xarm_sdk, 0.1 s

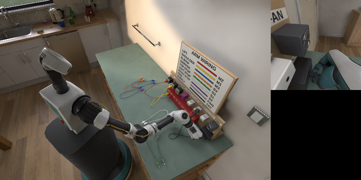R 470 -697 54, 48 -34 -81, -58 -82 0, 0, tips 12 35 124, 16 56 126, 7 45 62, -10 43 55, -22 42 51. Base. Camera -159 -678 1039, 51 47 -72, 62 -78 -6
arm.set_servo_cartesian([469.7, -697.0, 54.3, 179.8, -35.7, -35.2])
arm.set_gripper_position(2)
arm.move_thumb(12.3, 35.4, 124.3)
arm.move_index(15.9, 56.4, 126.3)
arm.move_middle(6.8, 45.0, 62.1)
arm.move_ring(-10.1, 43.1, 55.3)
arm.move_little(-22.0, 41.8, 50.6)
base.move(0.0, 0.0, 0.0)

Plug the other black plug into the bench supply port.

arm.set_servo_cartesian([474.4, -696.9, 54.1, 180.0, -36.0, -35.1])
arm.set_gripper_position(0)
arm.move_thumb(20.3, 66.2, 110.4)
arm.move_index(22.8, 23.5, 108.3)
arm.move_middle(6.7, 45.0, 62.9)
arm.move_ring(-10.3, 43.3, 54.9)
arm.move_little(-21.3, 41.1, 51.3)
base.move(0.0, 0.2, 0.0)
